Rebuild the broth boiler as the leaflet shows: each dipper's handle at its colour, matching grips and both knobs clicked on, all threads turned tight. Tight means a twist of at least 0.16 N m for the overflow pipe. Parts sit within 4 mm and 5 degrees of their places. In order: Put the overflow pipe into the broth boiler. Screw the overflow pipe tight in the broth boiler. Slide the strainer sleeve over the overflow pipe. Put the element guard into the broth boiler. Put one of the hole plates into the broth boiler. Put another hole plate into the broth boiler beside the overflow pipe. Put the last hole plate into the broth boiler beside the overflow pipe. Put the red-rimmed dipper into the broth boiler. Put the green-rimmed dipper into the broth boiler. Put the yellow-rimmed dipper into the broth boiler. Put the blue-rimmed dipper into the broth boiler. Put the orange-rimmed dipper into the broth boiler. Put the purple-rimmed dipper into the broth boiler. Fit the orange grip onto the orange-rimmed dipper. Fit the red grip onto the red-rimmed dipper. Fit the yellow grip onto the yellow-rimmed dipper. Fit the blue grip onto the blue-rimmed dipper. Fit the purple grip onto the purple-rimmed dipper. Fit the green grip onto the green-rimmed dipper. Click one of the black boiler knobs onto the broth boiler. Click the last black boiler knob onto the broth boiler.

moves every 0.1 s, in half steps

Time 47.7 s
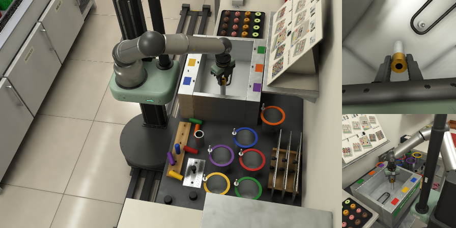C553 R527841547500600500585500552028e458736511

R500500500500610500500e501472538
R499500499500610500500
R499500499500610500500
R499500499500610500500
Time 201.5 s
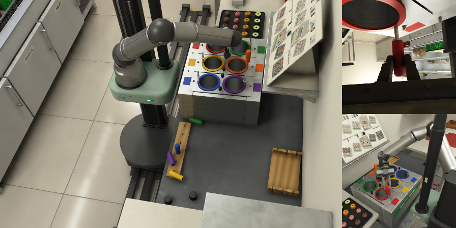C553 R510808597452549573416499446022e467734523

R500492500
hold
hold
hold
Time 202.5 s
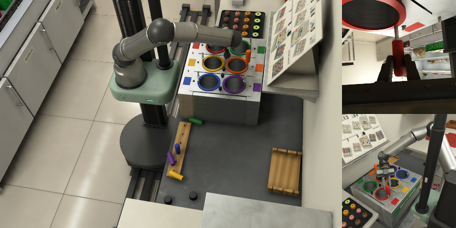C553 R510808597453549573416499446022e467734523

hold
hold
hold
hold
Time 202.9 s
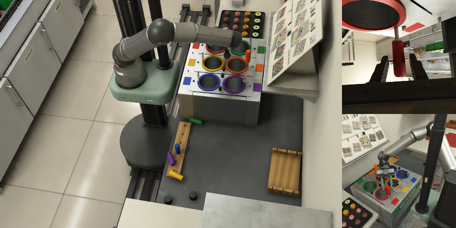C553 R510809597453549573416499446040e467734523

R500494500
R500470500
R499444496
R492434483497500494500
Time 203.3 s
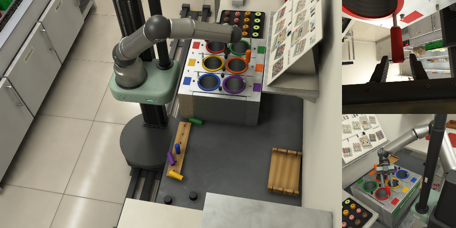C553 R510800596453550573416499446040e464731524

R483444463494500492500
R465482434492500486500e431462499
R449522409489498480500e422464493
R441540398486498477500e419464501
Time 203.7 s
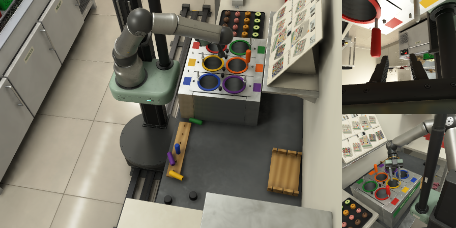C553 R501799581460561569416506446040e449722525

R441544398484498476500
R441544395483498475500
R441542395480496475500
R443542395479496473500
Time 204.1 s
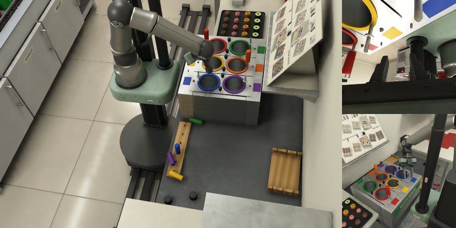C553 R488808558472576559419515443040e431714530

R445544394477496472500
R448544391477496472500
R452542390477494472500
R459542385476494470500
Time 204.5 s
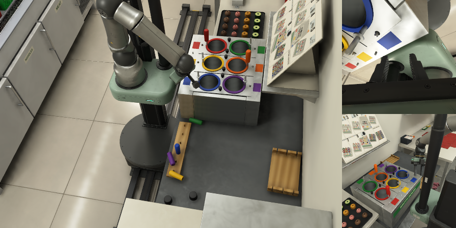C553 R477818534489589545425522438040e421710539

R465542385475494469500
R470542383476496470500e467504484
R473542380475496472500e465510467
R480542378475494472500
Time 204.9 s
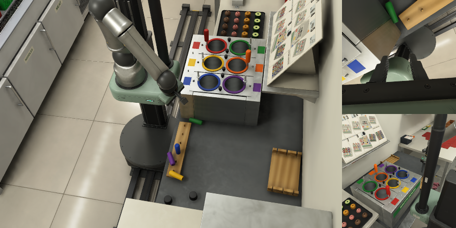C553 R470827508508596528433526431040e414710536

R486540378475494472500
R492540376473496473500
R496540374473496473500
R500540376475496475500
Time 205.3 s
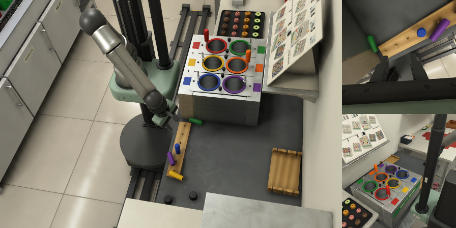C553 R468836482527596511441525423040e405716523

R501538374476496476500
R503538376477496477500
R500538376477498480500
R500538381479498482500
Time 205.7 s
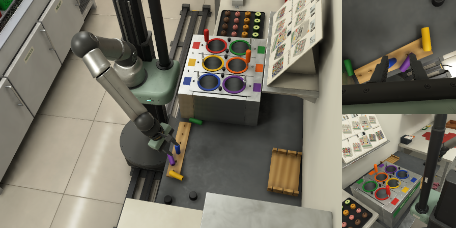C553 R467844455541591496447520418040e396729507

R500540393483498483500
R497552418487498487500
R497558446489500492500
R500550472
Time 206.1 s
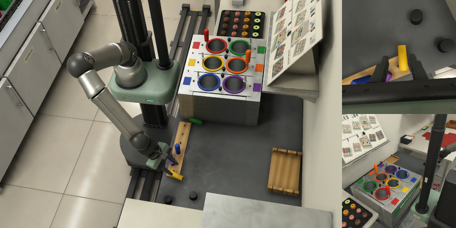C553 R466855440548587489450517415040e390743495

R499538490
R500520500
R501506501
hold
hold
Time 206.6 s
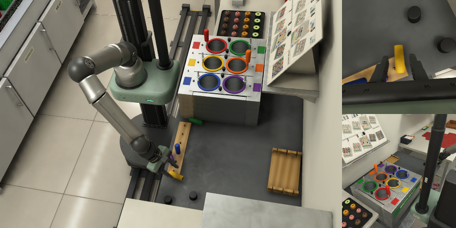C553 R466858439549587488449517415040e390746492

R503520503501500501500
R503538506
R503542506501500501500
R503534506
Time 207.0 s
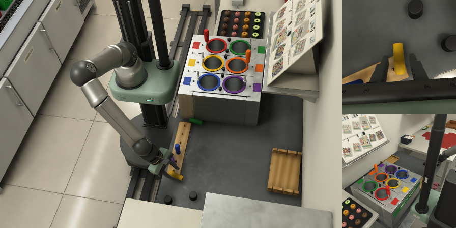C553 R466865440548587489449517415040e391749490

R503528506
R501522504
R500512503
hold
